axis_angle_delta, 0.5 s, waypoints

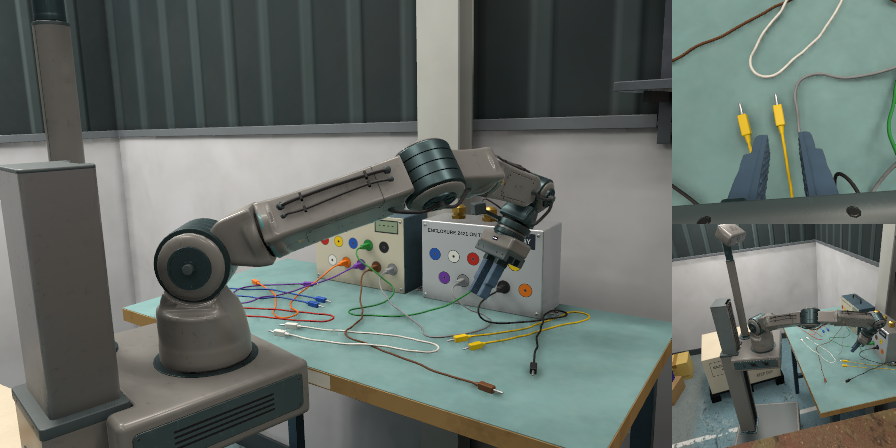R 600 -135 100, -45 22 -86, 42 91 1, 24. Base. Camera -335 -818 450, 63 76 -18, 77 -64 -4

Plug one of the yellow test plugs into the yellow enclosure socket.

position: -1.0 0.0 -2.0; rotation: -0.10 -0.03 0.99 2.8
